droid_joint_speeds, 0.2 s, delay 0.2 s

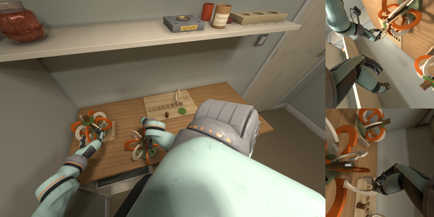R joints -23 4 -4 134 -2 -82 15, 298 -344 187, 5 -54 -84, 100 -3 8, 1, tips 12 31 105, 18 44 106, 3 46 105. L joints 26 16 -51 111 31 -39 -60, 410 -108 306, 90 -36 -25, 38 92 2, 35, tips 12 -15 104, 18 -63 105, 3 -63 105. Torso joints 440. Base. Head -57 49. Camera 34 -65 750, 36 -55 -76, -84 -55 0

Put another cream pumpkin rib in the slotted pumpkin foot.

[-0.05, 0.05, -0.12, -0.04, -0.12, 0.04, 0.14, 1.00, 0.000, 0.000, 0.000, 0.000, 0.000, 0.000, 0.000, 0.000, 0.000, -0.01, 0.01, 0.00, 0.00, 0.00, 0.01, -0.01, 0.56, 0.000, 0.000, 0.000, 0.000, 0.000, 0.000, 0.000, 0.000, 0.000, 0.004, 0.000, 0.000, 0.00, 0.00, 0.00]
